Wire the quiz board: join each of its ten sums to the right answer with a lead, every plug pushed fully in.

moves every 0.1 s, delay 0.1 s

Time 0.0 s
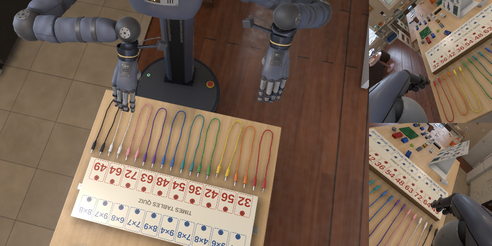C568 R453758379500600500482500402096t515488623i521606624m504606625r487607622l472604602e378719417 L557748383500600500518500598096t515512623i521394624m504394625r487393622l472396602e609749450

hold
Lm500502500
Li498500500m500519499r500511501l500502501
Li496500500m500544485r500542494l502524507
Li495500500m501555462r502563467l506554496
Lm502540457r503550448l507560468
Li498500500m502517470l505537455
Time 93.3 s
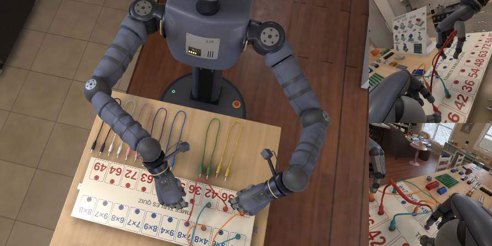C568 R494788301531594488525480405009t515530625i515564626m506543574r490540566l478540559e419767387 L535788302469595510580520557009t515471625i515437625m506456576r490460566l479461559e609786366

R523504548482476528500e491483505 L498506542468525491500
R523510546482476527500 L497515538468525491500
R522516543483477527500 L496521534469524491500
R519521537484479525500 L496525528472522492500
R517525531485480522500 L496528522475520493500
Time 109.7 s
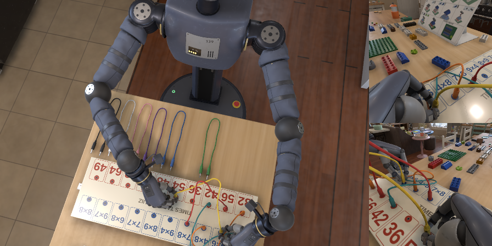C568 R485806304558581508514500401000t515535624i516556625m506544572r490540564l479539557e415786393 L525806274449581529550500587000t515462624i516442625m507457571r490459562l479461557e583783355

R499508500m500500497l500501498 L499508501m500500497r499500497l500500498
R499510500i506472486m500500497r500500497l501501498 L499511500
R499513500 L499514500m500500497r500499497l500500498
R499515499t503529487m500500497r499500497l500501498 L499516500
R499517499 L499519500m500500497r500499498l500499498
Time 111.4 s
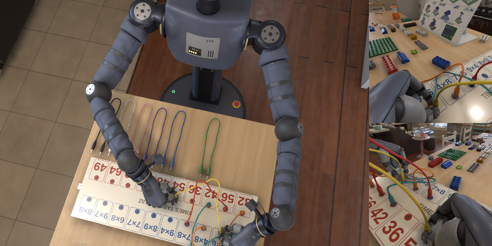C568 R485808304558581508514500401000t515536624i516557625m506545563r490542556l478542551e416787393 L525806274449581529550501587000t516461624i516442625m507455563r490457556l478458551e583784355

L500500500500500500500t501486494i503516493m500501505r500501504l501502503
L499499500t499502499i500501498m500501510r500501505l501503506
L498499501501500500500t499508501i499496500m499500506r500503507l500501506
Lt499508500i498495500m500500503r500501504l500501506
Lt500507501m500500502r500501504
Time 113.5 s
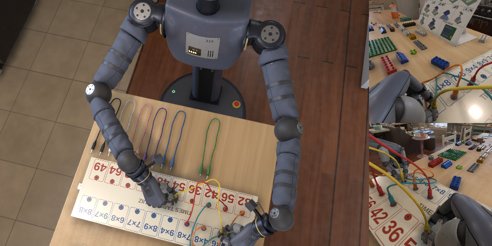C568 R485808304558581508514500401000t516536624i516556625m506545563r490543556l478542551e416787393 L525806274449581530550500587000t513463624i517443626m507456569r490458561l479460555e582783355

R500501499 L500515500
L500518500m500500497r500499497l500499498
L501519500
L501520500
L501518501m500499498l500499499
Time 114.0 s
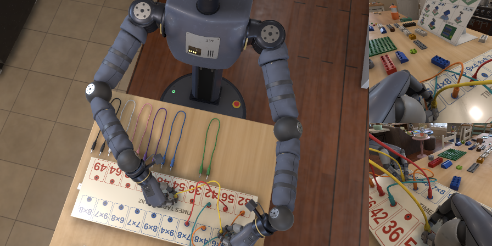C568 R485808304558581508514500401000t516537623i516557625m506545563r490543556l478542551e416787393 L525808274448580529550501587000t514463624i517443626m507456565r490457556l479459552e582784355

hold
L501515500e504504503
L500508500
L500502500
L500501500
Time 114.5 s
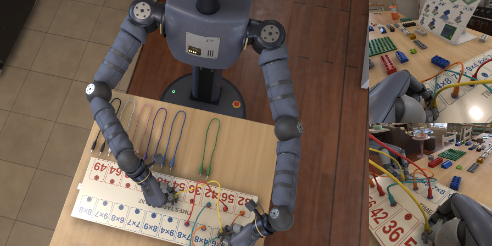C568 R485808304558581508514499401000t515537623i516557625m506545563r490543556l478542551e416787393 L525808274448581529550501587000t514462624i517443626m507455563r490456556l479458552e583783355

hold
hold
L500500500500500500500
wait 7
Rt504525490i505476489 Ll500500499
Rt502511496i502489496 Lt505476490i505528487m500500501r500501501l500500501
Rt500499500i500501500 Lt503491497i501511495m500500504r500502503l501501504
Rt500498500i500502500 Lt502505500i499497498m500500507r500504507l501502507
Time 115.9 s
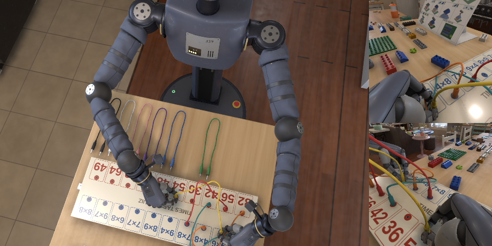C568 R485808304558581508514500401000t516536624i516557625m506545563r490543556l478542551e416787393 L525807274449581530550500586000t513463624i516443626m507455563r490457556l478458551e583783355

Rt500498500i500503500 Lt502507501i499494499m500501509r500502508l500501503
Rt500497500i500504500 Lt502507500i499493499r500501508l500500502
Ri499503500 Lt502506500r499500507l500500502
Rm500500501r500500501 Lt501502500i500498500m499500502l500500502
Ri499501500m500500502r500499502l500500503 L500501500i500500501r499501505
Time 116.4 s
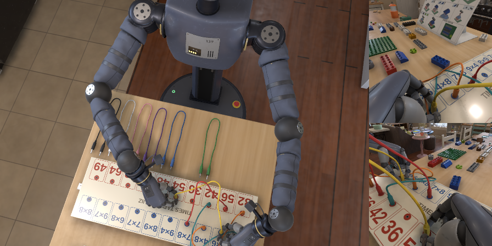C568 R485808304558581508514500401007t516532624i516561625m506545563r490543556l478542551e416787393 L525807274449581530550500586009t515470624i515436625m507456573r490459565l479460557e583783355

R498496500t500499500i500501500m500499507r500498506l501498505 L502498500i500501501r500501504l500501501
R495490500t499499500i500501500m500499504r500499504l501497506 L504493499t499499500i500501500
R493484502499500501500m500499507r501497504l500499503 L507484501499500500500
R492479504499498502500m500501504r501498503l500500502 L509477503498501500500
R493474508495495505500r500499503l500500502 L511471510493505498500
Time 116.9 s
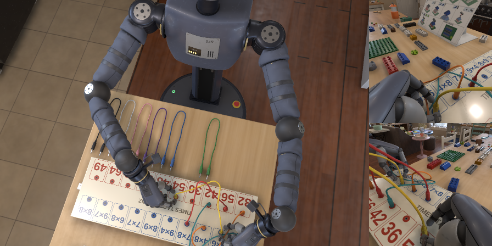C568 R483804304558581508514499401008t515530624i515563625m506544569r490541561l478540557e414785393 L526803274450581529551500586009t515470624i515436625m506456575r490460569l478461560e584781355

R496470512490491509500m500500502 L511469518487509495500r500500498
R503471519486486514500m500500502r500500502 L509472529482514493500
R511473525483483517500r500501502 L507477537478518492500r500500498
R520481529480480520500m500500501l501499501 L505484544474521490500r500500498
R526489532478478522500m500499501 L503490549471523488500e538510521
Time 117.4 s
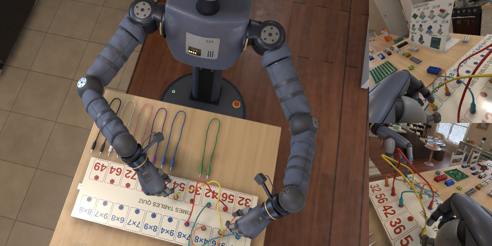C568 R482790312539592500535485408009t515530624i515563625m506544573r490539565l478540559e410778395 L532789285463592514567516572009t515470624i515436625m506456575r490460568l478461559e597783359

R530498532476476523500e498492500 L501497551470524488500
R532507531476476523500e500494499 L500504551469525488500
R532514527477476523500e503497497 L498511549469526488500
R530520523477477522500e507500495 L497517546470525488500
R526524517479479520500 L496522539473522489500
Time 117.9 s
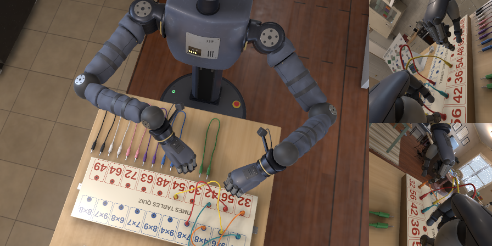C568 R497790327504594466579476443008t515530624i515563625m506543574r490540566l479539560e409774394 L534789311482594470594525522009t515470624i515436625m506456575r490460566l478461559e617788373

R521527513481481518500 L495526533475520490500
R516527508484484515500 L494527525479517492500
R512525504487487512500 L495527517484514493500
R508520500492492508500 L496523509490509496500
R505516499497497503500 L496519504
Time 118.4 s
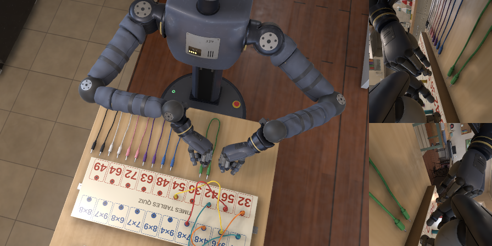C568 R507803332492576436597492479008t515530624i515563625m506543574r490540566l479539560e413778392 L531802326481576438598507480009t515470624i515436625m506456575r490460566l478461559e627793385

R502510499499499501500 L498511502499501500500
hold
hold
hold
hold
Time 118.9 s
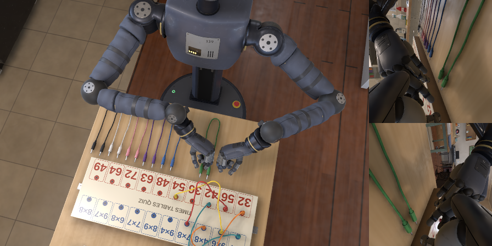C568 R509808332492574433598495482008t515530624i515563625m506543574r490540566l479539560e414780392 L530807327480574436597506476009t515470624i515436625m506456575r490460566l478461559e628794387

R500509501495501501500
R500518502489502502500 L499500500
R500522503487503502500
R500520502487503502500
R500517502491502502500
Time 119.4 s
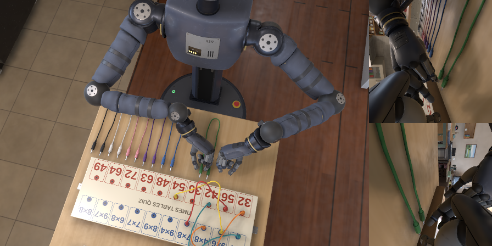C568 R508814332488563423598494480008t515530624i515563625m506543574r490540566l479539560e414788395 L530807327480574436597506476009t515470624i515436625m506456575r490460566l478461559e628794387

R501512501495501501500
R501507501
R500505500i500501500
R499505500
hold
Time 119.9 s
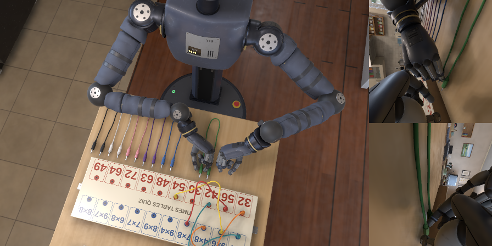C568 R509818332486557419598494479008t515530624i515563625m506543574r490540566l479539560e415795397 L530807327480574436597506476009t515470624i515436625m506456575r490460566l478461559e628794387

hold
Rt501499501i500502501
Rt501502501i500498501
Rt501504500i501496500
Rt501505500i501494500
Rt502506500i500494500
